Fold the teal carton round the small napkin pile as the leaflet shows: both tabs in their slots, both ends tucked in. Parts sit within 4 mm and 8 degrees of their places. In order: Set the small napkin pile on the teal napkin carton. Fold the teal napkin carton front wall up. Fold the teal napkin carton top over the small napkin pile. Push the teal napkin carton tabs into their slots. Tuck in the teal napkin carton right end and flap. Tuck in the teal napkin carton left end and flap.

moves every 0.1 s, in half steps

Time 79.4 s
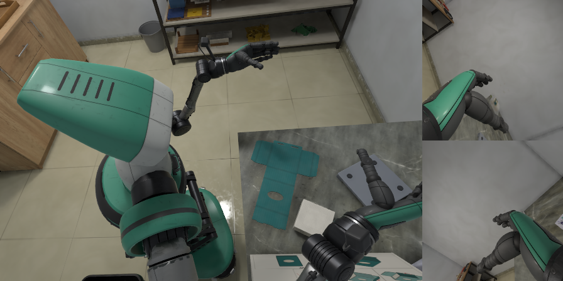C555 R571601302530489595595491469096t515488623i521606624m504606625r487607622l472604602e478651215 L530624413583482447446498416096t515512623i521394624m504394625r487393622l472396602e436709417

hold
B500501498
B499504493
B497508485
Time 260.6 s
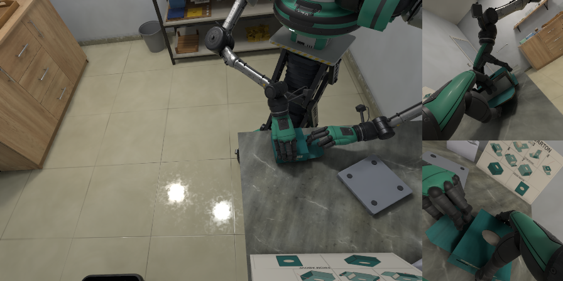C555 R548696369514599496504495400096t516477617i521609622m505606625r487604622l472605602e491645466 L573698371436577497577564503036t515479624i524429625m506429625r490460566l479461560e670609375

R501522502 L498498501
Lt500498500
R498512501
hold
Lt501497500
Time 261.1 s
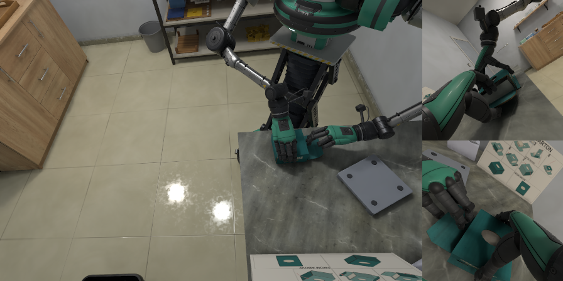C555 R549698369514599495504494400096t517477617i521609622m505605625r487604622l473605601e492646466 L573698371436577497577564503036t515479625i524429625m506429625r490460566l479461560e670610375

hold
hold
Lt501497499e506502506
hold
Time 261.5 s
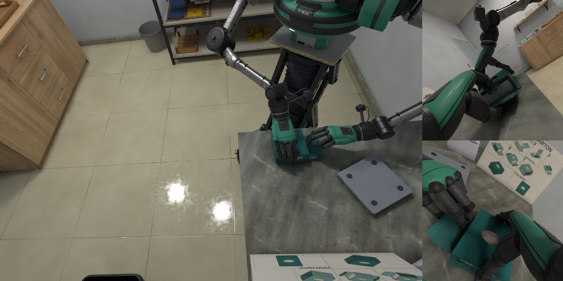C555 R549698369514599495504494400096t517477617i521609622m505605625r487604622l473605601e492646466 L572698371436577497577564502035t515479625i524429625m506429625r490460566l479461560e670610375

Le508506509
hold
Lt500497500e505506508
Ri501490503l498502499
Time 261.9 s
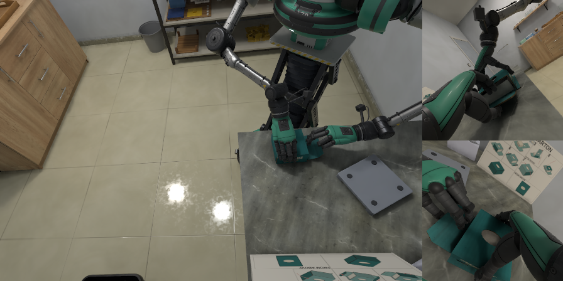C555 R549698369514599495504494400096t517477617i521609622m505605625r487604622l473605601e492646466 L572698371436577497577564503034t516478624i524429625m506429625r490460566l479461560e671611377

Le508508512
hold
Rt496506502i500491503l500497502 Lt499498500e509510513
Le511512517
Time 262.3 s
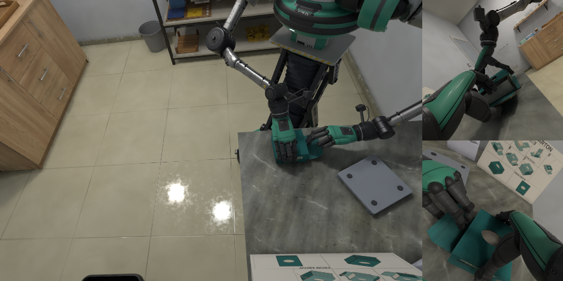C555 R549698369514599495504495400096t517477617i522609622m505606625r488604621l471607601e492646466 L572698371436577497577564503034t515478624i524429625m506429625r490460566l479461560e673612379

Rl501498501 Le513512520
Le511516521
L501502497500500493500t500499500i500506500m500506500
L501504497500500486500i500511500m500511500
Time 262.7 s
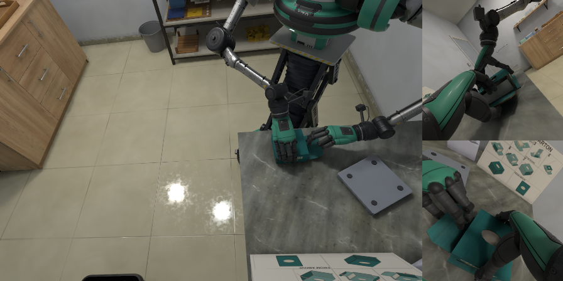C555 R549698369514599495504494400096t517478617i522609622m505606625r488604621l472605601e492646466 L573698371437578497578563503033t515478625i524430625m506430625r490460566l479461560e675614383

L499502498500502481500i500511500m500511500
L499502498501502480500t500497500i500499500m500499500
L501504497501500480500t500492498i500497499m500497499r500500498l500500499
L501504497501500480500t501486497i499500499m500499498r500500497l501500497
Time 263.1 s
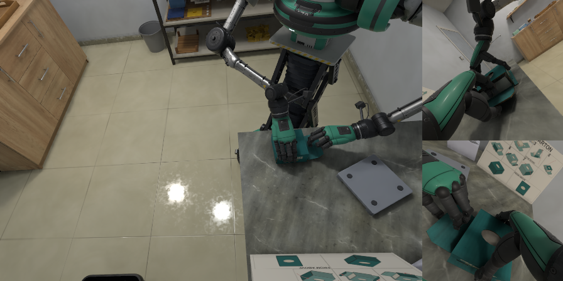C555 R549698369514599495504495400096t517478617i522609622m505606625r488604621l472605601e492646466 L573699371449586498586551502025t515476624i524436625m506436625r490460566l478461560e674609379

L501504497500500478500t501483495i499505498m500505497
L499502496501500476500t501487497r500500497l501499497
L501504497500500474500t500490497i500505499m500505499r500500497l501500497
L498504497500500474500l500500498
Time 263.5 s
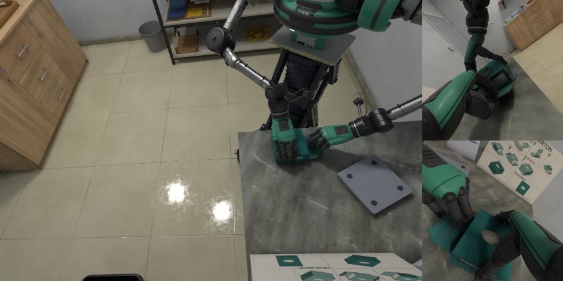C555 R549698369514599495504495400096t517478617i522609622m505606625r488604621l472605602e492646466 L574700371462593499593538503008t516463621i523440623m506440622r490460562l479460556e671603375

L497506499501500476500t500493498m500504500r500500497l500500498
Rm500497501l499499501 L500508500500500478500l500500498
L503510498500500478500r500499497l500499498e519534526
L503512498500500478500l500499498
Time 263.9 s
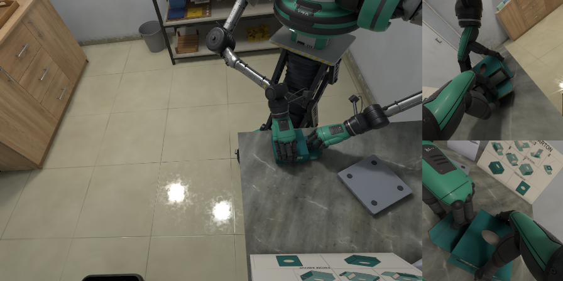C555 R549698369514599495504495400096t517478617i522609622m505606625r488604621l471606602e492646466 L574701371478597499597522502010t516466623i523441623m506441623r490460559l479460554e673607377

L503510498502500484500t500488496i499505499m499504499r500499498
R498512501
Lm500505499r500499499l500499499
hold
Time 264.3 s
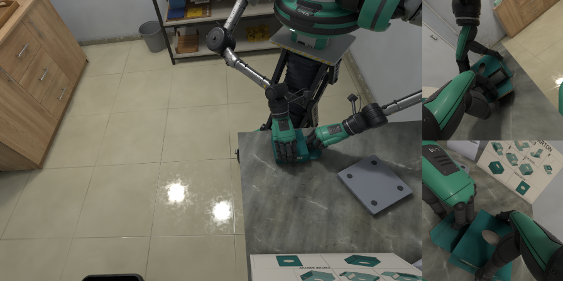C555 R549698369514599495504495400096t516478617i521609622m504606625r487605621l471606601e492646466 L574701371482598499598518502009t516465623i523441624m506442623r490459557l478459552e674609378

hold
L506512498r500499499
hold
hold
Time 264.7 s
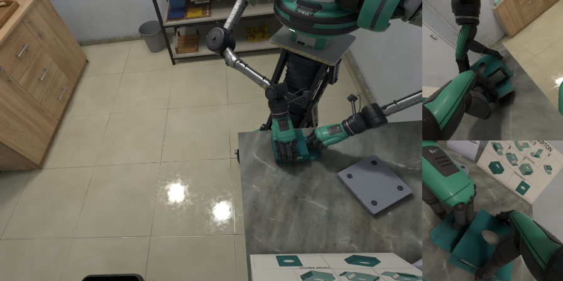C555 R549698369514599495504495400096t516478617i521609622m504606625r487605621l471606601e492646466 L574701371483598499598517502008t516466623i523442624m506442623r490458556l478458551e674609379

hold
hold
Lt501486496i500505499m499504499r499499500e510524520
hold
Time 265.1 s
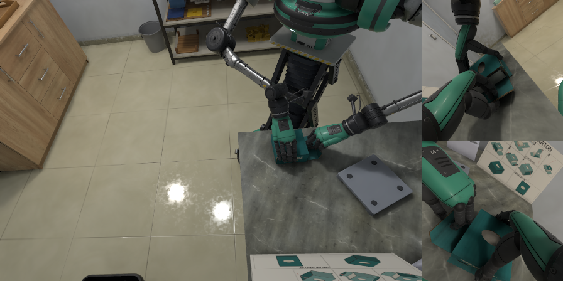C555 R549698369514599495504495400096t517478617i522609622m504606625r487605621l471606601e492646466 L574701371483599499599517502008t516466623i523442624m506443623r490458556l478458551e674610380

Lt501487496e513532527
L502504499t500493498i500499500m500498501r500500501l500501501
L503500501499500498500t499509501i501487502m501483503r500500503
L504498499499500503500t499522501i502477502m501479503r500501506l501503505
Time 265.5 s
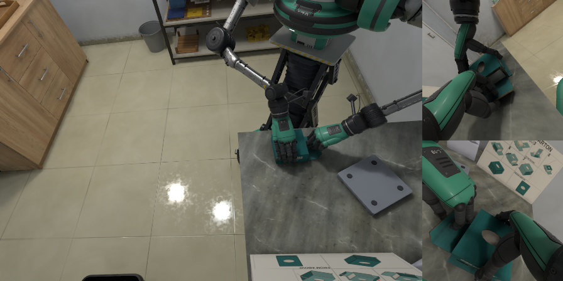C555 R548698369514599495504495400096t517478617i522609622m504606625r487604621l471606601e492646466 L574701371485599500599515502008t516466624i523441624m506444623r490457557l478459552e676613383

L502496499499500510500t499524500i501476501m500475502r500502508l501502507e498478489
L490494507502502518500t500518499m500476500
L499494498500500519500t500507499m500478499r500502503e437408415
L510494486498496518500t502504501m501478500r500500501l501500502
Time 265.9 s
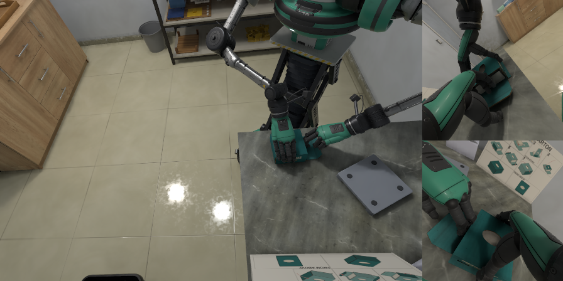C555 R548698369514599495504495400096t514478617i521609622m504606625r487605621l470606601e492646466 L575701372475597500597525502054t515488623i524416625m506422624r490460565l478461559e669601372

L512492490496498524500t501504501m501482499r500500501
L511494498498500530500m500487499
L510494501500502536500m500490500e516524513
L510492501500502536500t499502500m500497501e535542532
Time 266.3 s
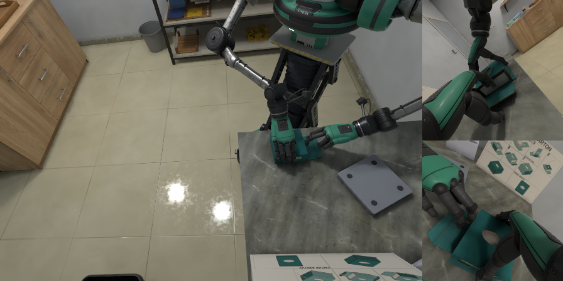C555 R548698369514599495504495400096t515478617i521609622m504606625r487605621l471606601e492645466 L576699371459591498591541503065t516491624i524416625m507406624r490460566l479461560e666598370

Rt499506501 L513492501500500536500m500509501e543550544
L513490501501500538500t499501500m500511501e544558553
L513492501501500538500t499499500m500509500
L510490501500500536500t500498500m500504500
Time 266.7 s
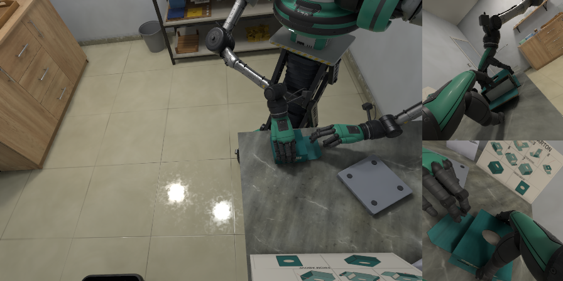C555 R548698369514599495504494400096t516480618i521609622m504606625r487605621l471606601e492646466 L577696371434575497575567502062t515492624i524416625m506414625r490460566l479461560e675609380

L508492502500502529500
L503492501500502519500
L499494498500500512500
L499494498
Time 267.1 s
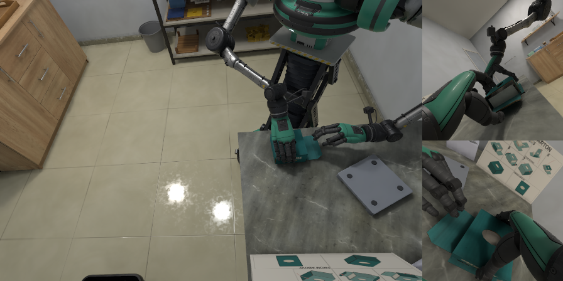C555 R548698369514599495504494400096t516480618i521610622m504606625r487605621l471606601e492646467 L578694371422563498563578501060t515491624i524416625m506416625r490460566l479461560e677616386

L497494499499500503500
L496494498
Rt498503502r501494502l501497502 L496496498501500502500
hold
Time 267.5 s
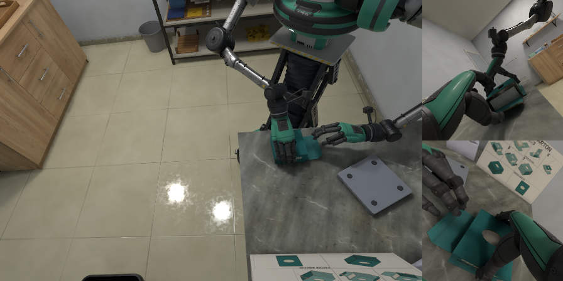C555 R548698369514599495504494400096t516480618i521610622m504606625r487605621l471606601e492646466 L577692371421562498562579501060t515491624i524416625m506416625r490460566l479461560e677616385

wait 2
Rr501496501
hold
L501500497
L502500496
hold
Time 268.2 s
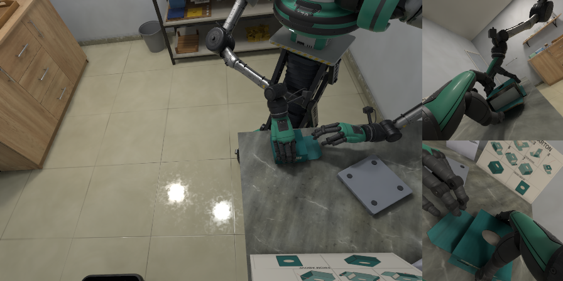C555 R548698369514599495504495400096t516478617i521609622m504606625r488605622l471606601e492646466 L577692371421562498562579502060t515491624i524416625m506416625r490460566l479461560e677616385

hold
hold
L492502498
L486504497
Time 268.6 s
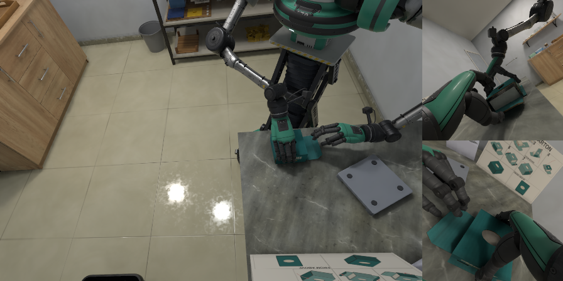C555 R548698369514599495504495400096t516478617i521609622m504606625r488605622l471606601e492646466 L576693371421562498562579502060t515491624i524416625m506416625r490460566l479461560e677617386

L486500497
L487494499
L487490499
L489488498
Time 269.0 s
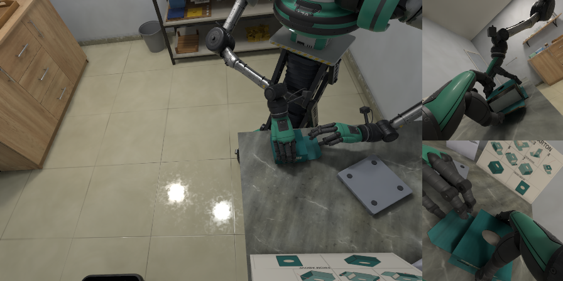C555 R548698369514599495504495400096t516478617i521609622m504606625r488605622l471606601e492646466 L574691371422562498562578502062t515493624i524416625m506416625r490460566l479461560e677618386

L486490497
L483494497t500497500
L482496498t500495500
L480498499
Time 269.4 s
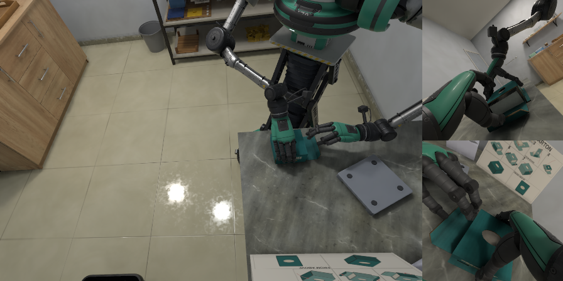C555 R548698369514599495504495400096t516478617i521609622m504606625r488605622l471606601e492646466 L571690370422563498563578502065t515496624i524416625m506416625r490460566l479461560e677617386

L477502498t500491500
L477504498499500503500
Rt500506501m500497500r500496501l499497502 L482508498t500491500
L487512499t500494501
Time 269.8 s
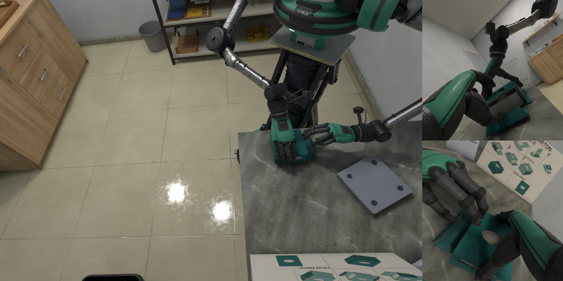C555 R548698369514599495504494400096t516479618i521609622m504606625r487605622l471606601e492646466 L568691370422562498562578502058t515489624i524416625m506416625r490460566l479461560e676621387

L489514498
L489514498
L489514498
R503510501502500499500 L494516499t500502500
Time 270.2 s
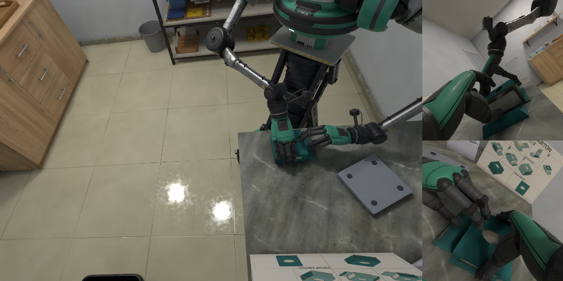C555 R548698369514599495504494400096t517480618i521610622m504606625r487605622l471606601e492646466 L565694370421562498562579501051t515482625i524416625m506416625r490460566l479461560e675626388

L500516500t500505500
L504516499t500508500
Rt497503502i500489504r500495501l500497502 L503514498t500512500
L503512498t500516500
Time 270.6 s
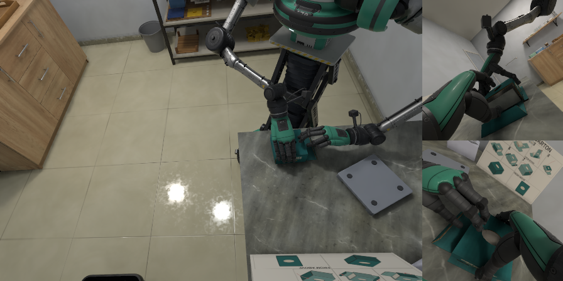C555 R548698369514599495504494400096t517479618i521610622m504606625r487605622l471606602e492646466 L565695370421562498562579501047t515478624i524416625m506416625r490460566l479461560e674627389

Lt500518500
R504512502 Lt500521499
Lt500523499
Lt500525499
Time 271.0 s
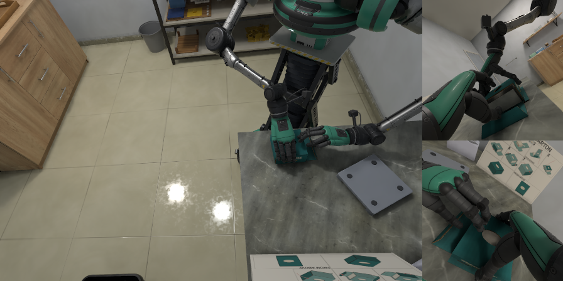C555 R548698369514599495504494400096t516478617i521610622m504606625r487605622l471605602e492646466 L565694370421561498561579501049t516480624i524416625m506416625r490460566l479461560e674627389

Lt499527499
L507514500t499527498
L504500499t499528497
L502486499t499529497
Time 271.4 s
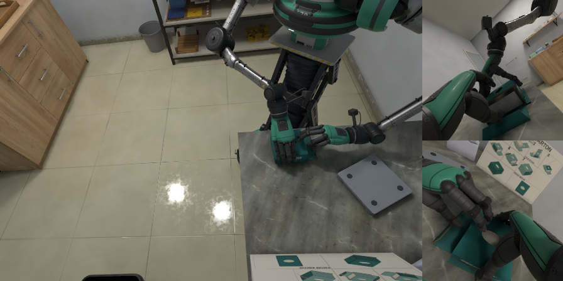C555 R548698369514599495504494400096t516478617i521610622m504606625r487605622l471605602e492646466 L564693370421562498562579501055t515486624i524416625m506416625r490460566l479461560e675626388

L509482499
L521484499t500517497
L535490499t501507498
L545494499t501500499
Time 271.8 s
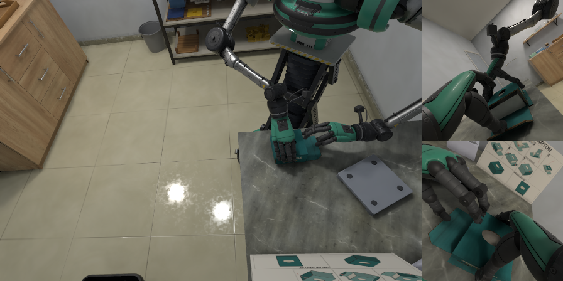C555 R548698369514599495504494400096t516478617i521610622m504606625r487605622l471605602e492646466 L569689370422562498562578502076t515507622i524416625m506416625r490460566l479461560e676620386

L543502500t500496499
L536508500t500493500
L524516501t500487502
L516520499t500488503
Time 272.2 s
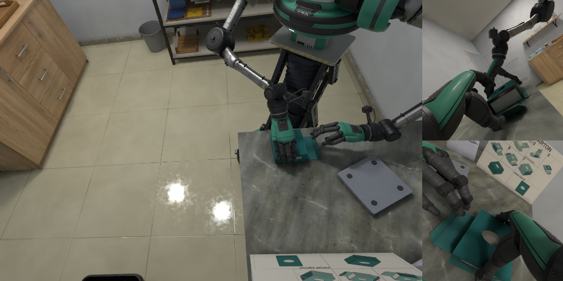C555 R548698369514599495504494400096t516478617i521610622m504606625r487605622l471605602e492646466 L576692371421562497562579502066t515497623i524416625m506416625r490460566l479461560e677616385

L507514500t500491502
hold
hold
hold
L494496494
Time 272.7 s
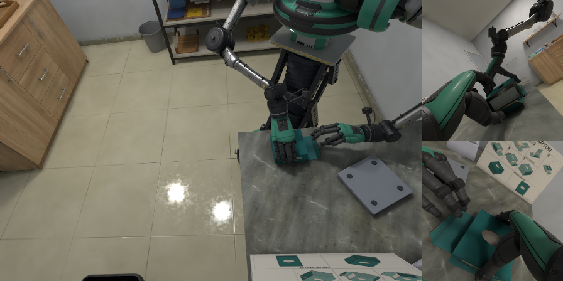C555 R548698369514599495504494400096t516478617i521610622m504606625r487605622l471605602e492646466 L576693371421562498562579501060t515490624i524416625m506416625r490460566l479461560e677617386

L487494492
L484494494
L483496497
L484496498
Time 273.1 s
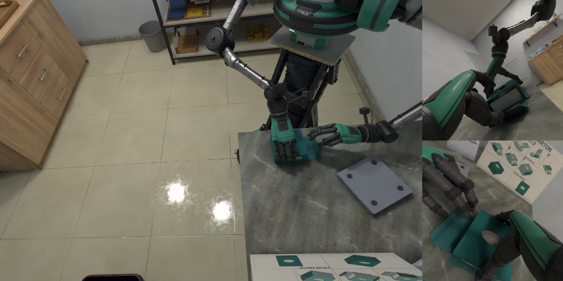C555 R548698369514599495504494400096t516478617i521610622m504606625r487605622l471605602e492646466 L573691370421562498562579501060t515490624i524416625m506416625r490460566l479461560e677618386

L484496498
L484498498
L484498498
L484502498
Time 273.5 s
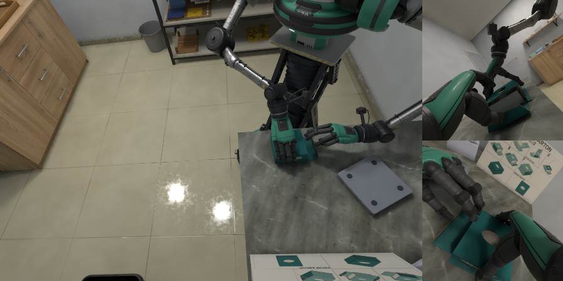C555 R548698369514599495504494400096t516478617i521610622m504606625r487605622l471605602e492646466 L570691370422562498562579502060t515491624i524416625m506416625r490460566l479461560e676620387

L484504498
L487508499t499500501
L487512499
L487512499
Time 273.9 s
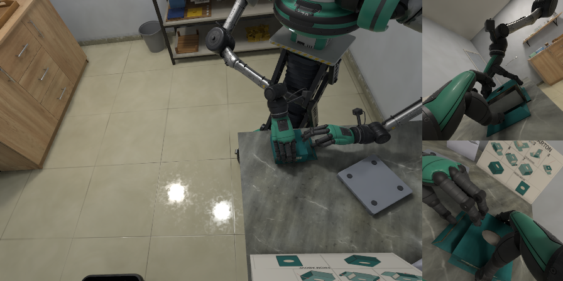C555 R548698369514599495504494400096t516478617i521610622m504606625r487605622l471605602e492646466 L568692370422562498562578502062t515493625i524416625m506416625r490460566l479461560e676623388

L487514499t500497500
L490516499
L494516499t500498500
L499514498
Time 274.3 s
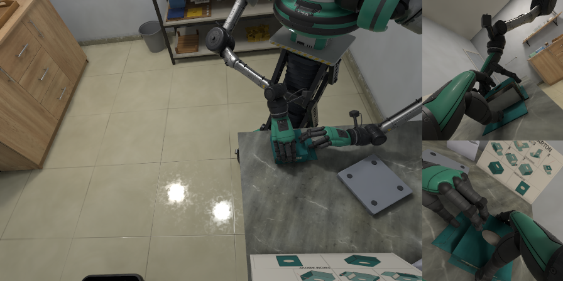C555 R548698369514599495504494400096t516478617i521610622m504606625r487605622l471605602e492646466 L566695370421562498562579502057t515488625i524416625m506416625r490460566l479461560e675627389

L502514499
Lt500504500
Lt500507500
Lt500509500
Lt500511500
L502504499t500503500i500503500m500503500
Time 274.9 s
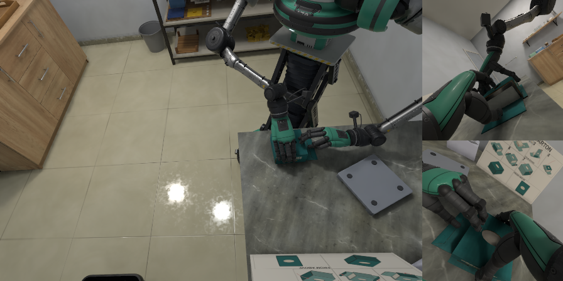C555 R548698369514599495504494400096t516478617i521610622m504606625r487605622l471605602e492646466 L566696370421562498562579501053t515483624i524416625m506416625r490460566l479461560e674628389

L509496499t500501500i500505500m500505500
L517490501i500505500m500505500
L523490502t500499500i500501500m500501500
L524494501499500503500t501495500i499503500m500502500r500500499l500499498
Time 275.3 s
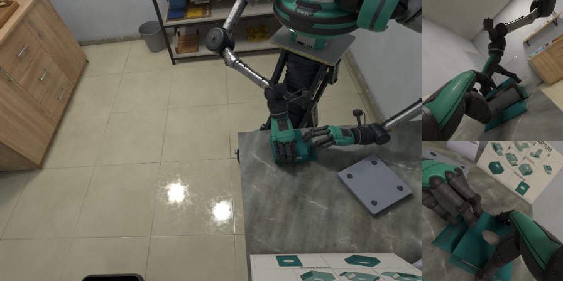C555 R548698369514599495504494400096t516478617i521610622m504606625r487605622l471605602e492646466 L569694370421562498562579501046t515481624i524420625m506420625r490460566l479461560e676625389

R504510502 L523498499t500504500i500502500r501500500l500499500
R504506502 L521500499
R504496502 L519504500501500502500t500506500r500500501l500500501
R501484502 L516508502501500504500t500502500
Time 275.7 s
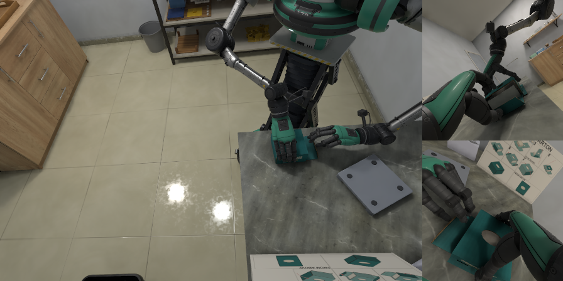C555 R548697370514599496504495400096t517477617i521610622m504605625r487604622l471605602e492646466 L574695370420560497560580502048t515485624i524422625m506422625r490460566l479461560e677622388

R500472500 L511512502
R500468500 L508512502
R500478500 L503508501501500502500
R498490501 L496502501
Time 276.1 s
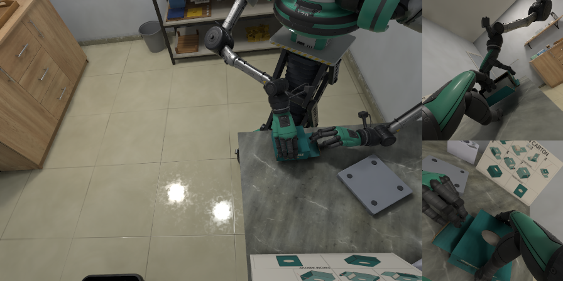C555 R548692370514599495504495400096t517477617i521610622m504605625r487604622l471605602e491644466 L575697370419559498559581502048t515485624i524422625m506422625r490460566l478461560e676625390

L490500499
R499500498 L487500499498500501500
R500508500t496506502m500498501r501496501l501497501 L488500500499500503500
R500516500e500498500 L490500499
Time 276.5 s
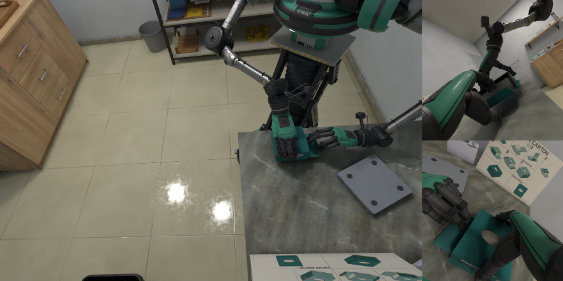C555 R548692369514599495504495400096t517477617i521610622m504605625r487604622l471605602e491644466 L572697370419558497558581501048t515485624i524422625m506422625r490460566l478461560e676627390

R501522502l501499501 L493500500
R500522500l500501499
R501524502 Lt500499500
R501522502
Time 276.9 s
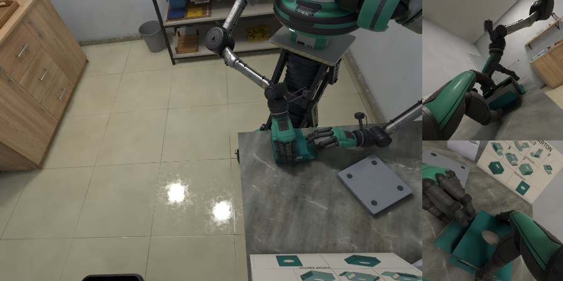C555 R548697369515599495504494400096t515478617i521610622m504606625r487605622l471606601e491645466 L572697370418558497558582502048t515485624i524422625m506422625r490460566l478461560e675627391

R501514502
R498512501
Lt501498501
hold
L499498498t501499500i500503500m500502500
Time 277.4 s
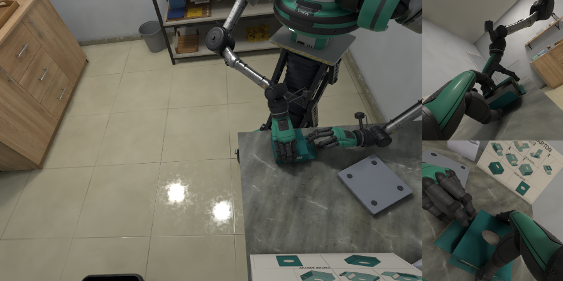C555 R548698369514599495504494400096t515478617i521610622m504606625r488605622l471606601e492645466 L572697370418558497558582501048t515485625i524422625m506422625r490460566l478461560e675627391

Rt499506502l499499501 L494494499500498500500i500508500m500508500
L492488498t500500499i500512500m500512500
L492486498t500499500i500512500m500512500
L491486497499500503500t500499500i500512500m500512500
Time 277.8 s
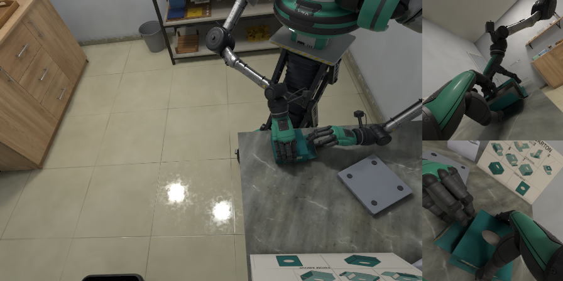C555 R548698369514599495504494400096t516478618i522610622m504606625r488605622l471606601e492645466 L570694370418558497558582502038t514489624i524436625m506435625r490460566l478461560e676626390

L491486497t501497500i500501500m500500499
L492488498t501490499i499499499m500499499r500500498l500500499
L492492498499500503500t501483498i499501498m500500498r500500497l501500497
L492494498501500504500t501480497i499505498m500505498r500500497
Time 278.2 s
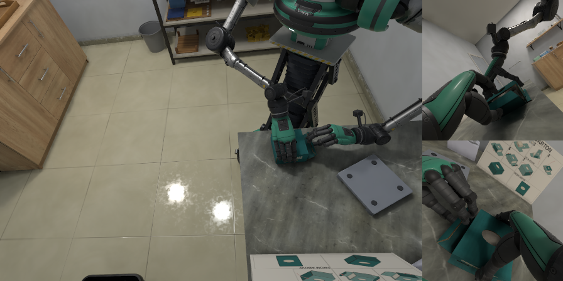C555 R548698369514599495504494400096t516478618i522610622m504606625r488605622l471606601e492645466 L569692370418556496556583501032t515483624i523438624m506436624r490460565l479461559e676626390

L492496498501500504500r500500497l501500497
Lt501486498i499506499m499506499r500500497l501500498
L499500498499500503500t501489498i500505499m499505499r500500497l500500498
L502502499t500496500i500503501m500503501r500500497l500500498
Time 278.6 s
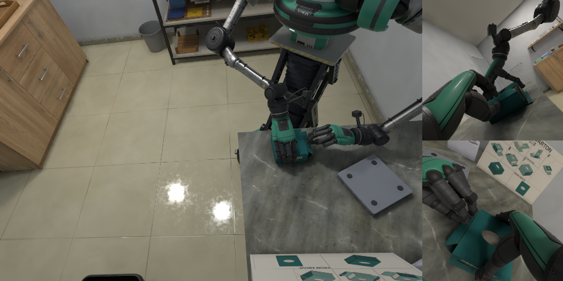C555 R548698369514599495504494400096t516478618i522610622m504606625r488605622l471606601e492645466 L568692370416554496554584501010t516469622i522445623m506443622r490460561l479460555e675627391

L502504499501498502500t500502501i501500502m500500502r500499498l500500498
L502504499502500503500t500502501i500500501m500500501l500499499
L502506499t500500501i500502500m500502500r500499500l500499500
L502506499499500503500t500498500i500503500m500503500r500499501l500500501
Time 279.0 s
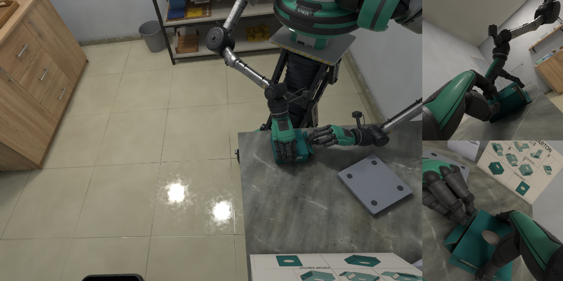C555 R548698369514599495504494400096t516478618i522610622m504606625r488605622l471606601e492645466 L569693370415552497552585502009t516470623i523446624m506445624r490459559l479460554e675629391

L502506499i500503500m500503500
L502506499t500497500i500503500m500503500
L499508498t500497500
L499510498t500497500i500503500m500503500r499500501
